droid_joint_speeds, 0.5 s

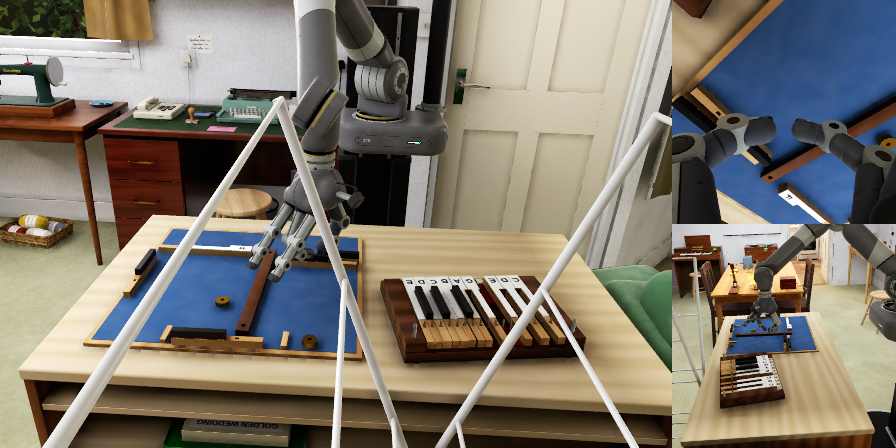R joints 36 43 33 94 -45 59 34, 635 -129 84, 1 -1 -100, 75 -66 1, 14, tips 0 -20 158, 30 125 157, 0 17 160, -30 124 157. Torso joints 787. Base. Camera 1553 -67 570, -91 -3 -42, -4 100 3

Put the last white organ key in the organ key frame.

[0.49, -0.03, 0.08, 0.11, -0.04, -0.04, -0.98, 0.91, 0.000, 0.000, 0.000, 0.000, 0.000, 0.000, 0.000, 0.000, 0.000, 0.000, 0.000, 0.000, -0.001, 0.000, 0.000, 0.000]
